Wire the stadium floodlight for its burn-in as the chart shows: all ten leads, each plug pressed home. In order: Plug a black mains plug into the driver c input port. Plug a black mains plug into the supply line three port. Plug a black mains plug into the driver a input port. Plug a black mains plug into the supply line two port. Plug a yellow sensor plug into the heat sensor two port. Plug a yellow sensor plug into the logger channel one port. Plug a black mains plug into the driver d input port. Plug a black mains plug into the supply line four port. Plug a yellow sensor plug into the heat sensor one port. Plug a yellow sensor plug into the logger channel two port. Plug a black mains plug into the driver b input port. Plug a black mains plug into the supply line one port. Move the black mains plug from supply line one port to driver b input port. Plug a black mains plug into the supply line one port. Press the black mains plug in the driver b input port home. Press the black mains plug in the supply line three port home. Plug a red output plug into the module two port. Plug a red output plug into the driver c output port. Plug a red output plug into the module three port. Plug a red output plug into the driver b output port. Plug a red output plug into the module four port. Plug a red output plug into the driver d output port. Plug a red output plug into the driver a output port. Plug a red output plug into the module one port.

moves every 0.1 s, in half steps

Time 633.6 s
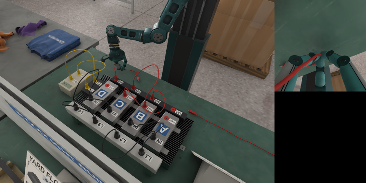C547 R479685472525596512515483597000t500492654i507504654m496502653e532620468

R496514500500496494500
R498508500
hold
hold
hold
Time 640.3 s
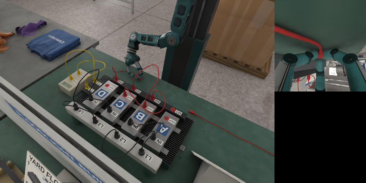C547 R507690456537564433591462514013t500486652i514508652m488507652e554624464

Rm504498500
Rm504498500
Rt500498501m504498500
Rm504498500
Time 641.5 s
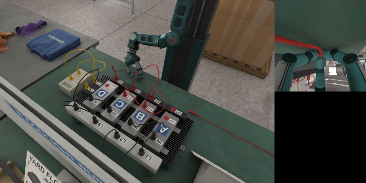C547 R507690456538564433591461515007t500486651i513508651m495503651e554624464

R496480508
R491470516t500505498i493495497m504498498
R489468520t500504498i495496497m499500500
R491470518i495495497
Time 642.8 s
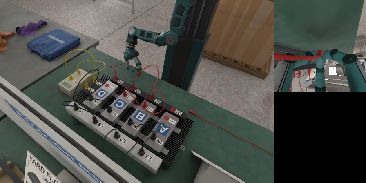C547 R505683460538564433591461515003t500487651i512507651m499501649e553624465

Rt501519489i478483483
Rt501519489i478483483m514492490
Rt501519489i478483483
Rt501519489i479482483
R500500502t501519489i479482483m513492490
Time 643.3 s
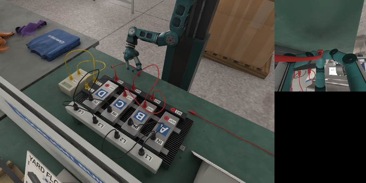C547 R505683460538564433591461515002t500487651i512507651m499501649e553624465

R504502510496504498500t501519488i479482482m513492490
R507506518490508498500t501519488i479482482
R509508522488512496500t501519488i479482482m512492491
R509508524488512494500t501519488i479481482
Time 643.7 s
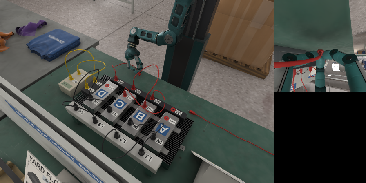C547 R507684463535558427591460511002t500487650i512507650m499501649e552624467

R509508524488512494500t501519488i478481482m512493491
R509510522490510496500t501520488i478481482m511493492
R507514516492508498500t501520488i478481482m511493492
R506518510496506498500t501520488i478481481m511493492
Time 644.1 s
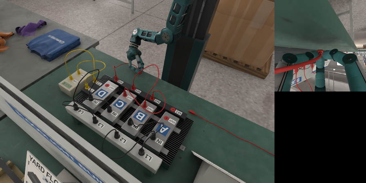C547 R508687467531552420590458508002t500487650i512507650m499501649e549624471

R502522506t501520488i478480481m510493493
R500520502t501515491i482486487m508495495
R500514500500500500500t500505497i494494496m503498498
Rt500499500i501500500m499500500
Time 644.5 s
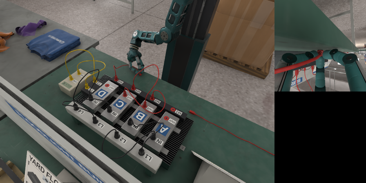C547 R508690468531551420590457507004t500486651i513507651m498501650e548623473

Rt500499500m499501500
Rt500499500i501501500m498501500
Rt500498500i501501500m498501500
Rm498501500
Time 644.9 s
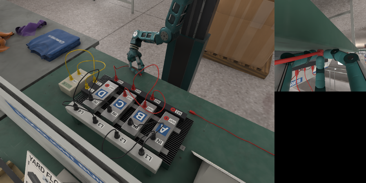C547 R508690468531551420590457507009t500483651i515509651m496502649e548623473

Rt500499499i501501499
Rt500500499
Rt500501500
Rt500502500
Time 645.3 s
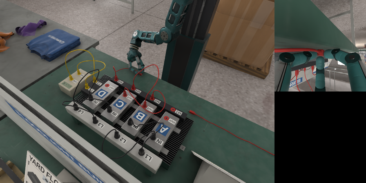C547 R508690468531551420590457507010t500483650i516509650m495503649e548623473

Rt500502500
Rt500502500
hold
hold
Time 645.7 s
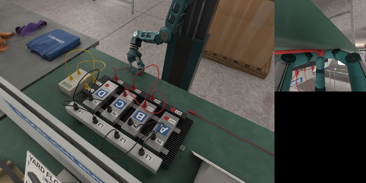C547 R508690468531551420590457507009t500485651i516509650m495503649e548623473

hold
R500500498500494500500i499499501
R500500498500486500500
R500502498500484500500
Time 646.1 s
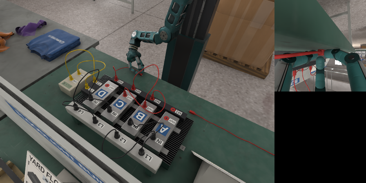C547 R509690467534552422590457511009t500485651i516509651m495503649e546623473

R500504498500484500500t500501499
R502506496i499499499
R502508498
R500508498
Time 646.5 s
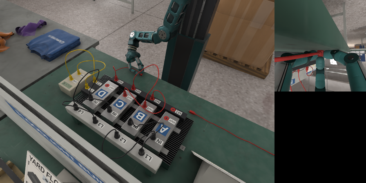C547 R509690467540551424588457518008t500485650i514508650m495503649e544622475

Rt500496502i503502502m499500503
hold
Rm500500502
Rt500498501i501501501
Rt500502500i497498499m504498497
Rt500505498i493496497m508495494
Rt500506498i492496496m509495494
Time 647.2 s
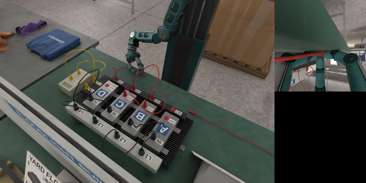C547 R509691468540552424588457518007t500485651i513508651m496502651e544622475

Rt500506497i492495496
hold
Rm507496496
hold
R498502498
R496498500
R494488508
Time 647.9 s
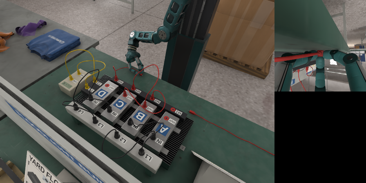C547 R509690467540552424588457518006t500485651i513507651m497502651e544622474

R493478518
R493472522t500503499i495497498m501499499
R493470522i495496498
R495478518
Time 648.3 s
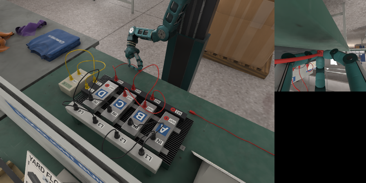C547 R507685472540552424589457517006t500485651i513507651m497502650e544622476

R498490508i495496497
hold
hold
R500500500t500504498i496496497m501499500
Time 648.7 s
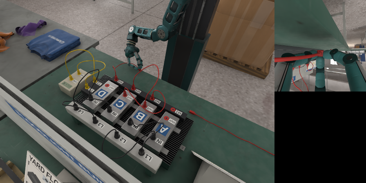C547 R507684472540552424589457518006t500485651i513507651m497502650e543622476

Rt500508497i492493495m505497498
Rt500514493i483489489m513492491
Rt500519489i477485483m519489485
Ri477485483
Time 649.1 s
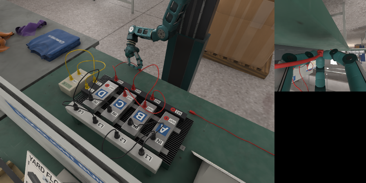C547 R507684472540551424589457518003t500487650i512507650m499501650e543622476

Ri478485483
Ri478485483m517490487
Ri478485483m516491487
Ri478485483
Ri478485483m516491488
R498496498500498502500i478485483
R496482494502498510500i478484483
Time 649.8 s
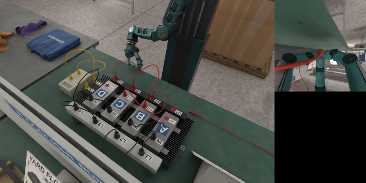C547 R507684472540552424589458518002t500487650i512507650m499501650e543622476

R494466488503496518500i478484483
R497450480505494524500t501519489i477484482
R499438474507492528500t501519489i477484482
R501428470509490530500t501521487i474482478m520489484
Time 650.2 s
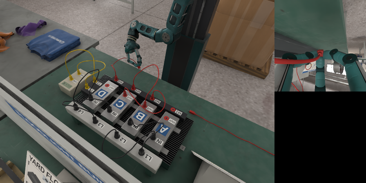C547 R506676470535559427593470520002t500487650i512507650m499501650e550624469

R503422466509488530500t501524484i471480474m523487480
R501416464511484532500t501526482i469479471m524486478
R498410460513482535500t501525483i469479472
R492402456514478539500t501525483i469479471m524487479
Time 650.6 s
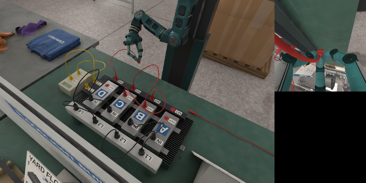C547 R506657462524574437595493529002t500487650i512507650m499500649e558624462

R484396447514474543500t501525483i469479471
R474394439508472544500t501525483i469479471
R467396433498468544500t501525483i469479471m523487480
R463402426490464540500t501525483i469479471m523487480
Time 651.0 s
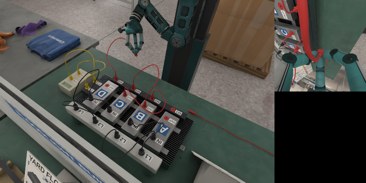C547 R501636450511584447586519548001t500487650i512507650m499500649e559624461

R457408420487464535500t501525483i469478471m523487480
R451418416487464532500t501525483i469478471m523488481
R443430414493466530500t501525483i469478471m523488481
R433448411505476526500t501525483i469478470m522488481
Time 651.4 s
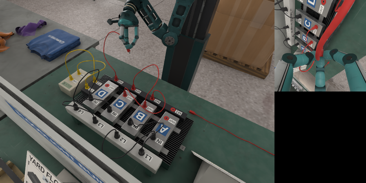C547 R493621435506582444567539564001t500487650i512507650m499500649e547624465

R427466411515490525500t501525483i469478470m522488481
R429486419519502523500t501525483i469478470m522488481
R437502433521512521500t501525483i469478470m522488482
R448510452519516519500t501525483i469478470m522488482
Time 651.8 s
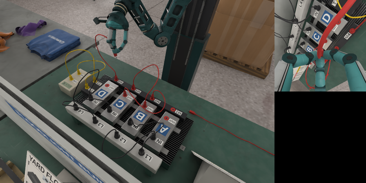C547 R479616418496588454556541572001t500487650i512507650m499500649e535621460

R461512468515514515500t501525482i469478469m522489482
R479508485508508508500t501525482i469478469m521489482
Rt501525483i469478470m521489483
Rt501520488i475481478m514493491
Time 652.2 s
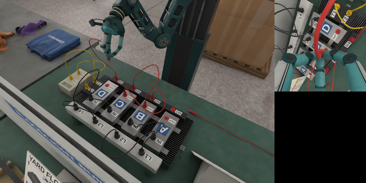C547 R472618413485592462558539572001t500487649i512507650m499500650e534621457

Rt501518490i477481480m511495493
R496508500502502502500t501518490i477481480m511495493
R484530497510510504500t501518489i477481480m511495493
R474558495518518509500t501519489i477481480m511495493
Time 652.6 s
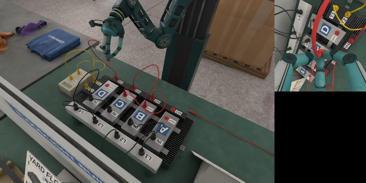C547 R471620413483592465560538571002t500487650i512507650m499501650e536621456

R472582497526520513500t501520488i476481478m512494492
R476596501529518517500t501522486i473479475m516492489
R486604503531512519500t501525483i470478470m519490485
R496602506529504519500t501526481i468477468m521489483
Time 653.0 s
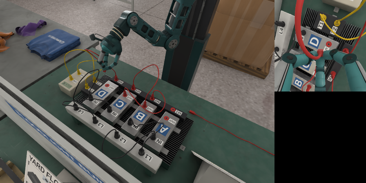C547 R465639413470594486565531570002t500487650i512507650m499501650e546623457

R502592504523500517500t501526482i468477468m520490484
R504576502518498513500t501526482i468477468m520490484
R504560502510498508500t501526483i468477468m520490485
R502542502t501525483i469477469m519491486
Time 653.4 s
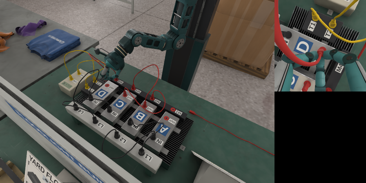C547 R466655415461592499562527574001t500487650i512507650m499500650e554624460

R502522500t501520488i474479476m512495493
Rt501519489i476480478m509497495
Rt501519489i476480478m509497495
Rt501519489i476480478m509496495
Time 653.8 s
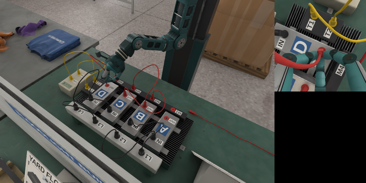C547 R466658415461592499561527574002t500487650i512507650m499501650e555624460

R500502500502500500500t501519488i476480478m509496494
R502510498506500496500t501519488i476480478m509496494
R502514498508500494500t502519488i476480477m509496494
R502514498t502519488i476480477m509496494
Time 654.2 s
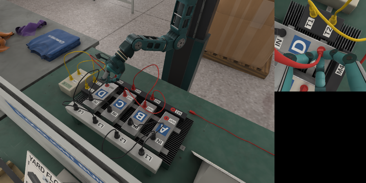C547 R466660414463593502562523575002t500487650i512507650m499501650e554624460

R500512500t502519488i476480477m509496494
R500510500t502520488i476480478m509496495
R500510500t502520488i476480477m509496495
R500508500t502522487i473479475m511495494
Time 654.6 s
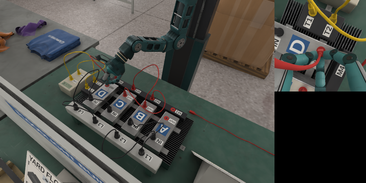C547 R466661414463593502562523575002t500487650i512507650m499501650e554624460

Rt502524484i471477471m515493490
Rt502527482i468476467m518491487
Rt502527481i468476466m518491487
Rt502527481i468476467m518491487
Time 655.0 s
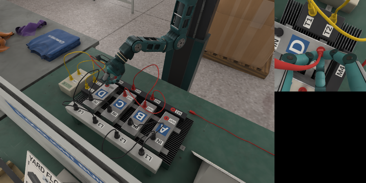C547 R466662414463593502562523575002t500487650i512507650m499501650e554624460

R500508500498500498500t502527481i469477468m518492487
Rt502526482i470477469m517492488
R500510500498500496500t502526482i470477469m517492488
R498512500t502526482i469476468m517492488
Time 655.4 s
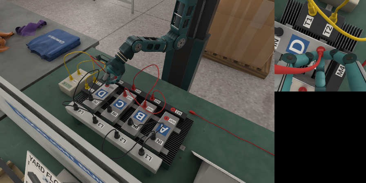C547 R466662414463593501562523575001t500487649i512507650m499500650e554624460

R498512500500500496500t502526482i469476469m517492489
Rt502526482i470476469m517492489
Rt502526482i470476469m516493489
Rt502526482i469476469m516493489
Rt502526482i469476469m516493489
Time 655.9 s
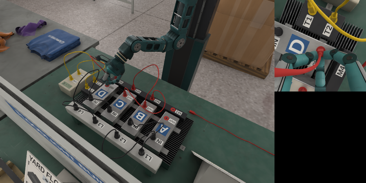C547 R466662415464593501562523575001t500487649i512507650m499500650e554624460

R498514500t502526482i469476469m516493489
R498518500t502526481i469476468m516493489
R498520500t502526481i469476468m516493489
R498520500t502526482i469476468m515493489
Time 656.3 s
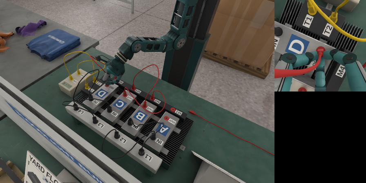C547 R466663415464593501562523575001t500488649i512507650m499500650e554624460

Rt502525483i469476468m515494490
Rt502525483i469476468m515494490
Rt502525483i469476468m515494490
R498512500t502525483i469476468m515494491
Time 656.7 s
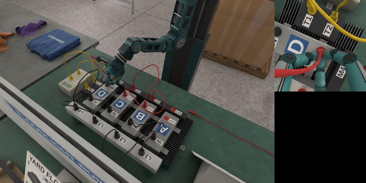C547 R466663414464593501562523575001t500487649i512507650m499500650e554624460

Rt502525483i469476468m515494491
R498506500t502525483i469476468m515494491
R500500500t502525483i469476468m515494491
R500496500t502525483i469476468m515494491
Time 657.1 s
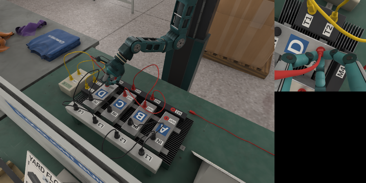C547 R466663415465594502562522575002t500487649i512507650m499501650e554624459

R500496500t502526483i469476468m514494491
Rt502522486i474477474m510497494
Rt502518489i477480478m508498495
R500496500t502522486i472477471m510497494
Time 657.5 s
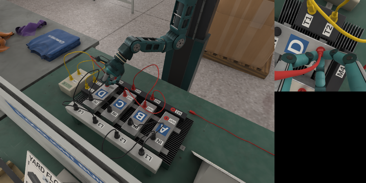C547 R466663415465594502562522575002t500487649i512507650m499501650e554624459

Rt502524484i469476468m514494491
Rt502527482i467475464m517492488
R500504500t502527482i468475465m517492489
R500512500t502522486i472481474m513494491
